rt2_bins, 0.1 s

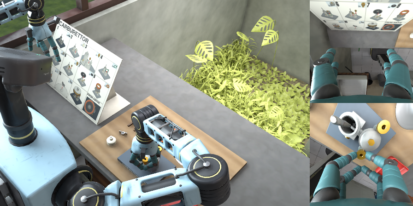R 368 -117 103, 0 0 -100, 59 -81 0, 16, tips 19 -16 130, 19 16 131, -19 6 128, -19 -6 128. L 371 432 274, 0 0 -100, 0 -100 0, 112, tips 19 66 131, 19 -66 131, -19 -66 131, -19 66 131. Base. Camera -143 -593 1054, 55 48 -69, 69 -73 4

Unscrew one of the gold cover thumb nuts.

0 131 127 128 128 128 172 253 128 128 128 128 128 128 128 128 128 128 128 128 128 128 128 128 128 128 0 128 128 128 128 128 128 128 128 128 128 128 128 128 128 128
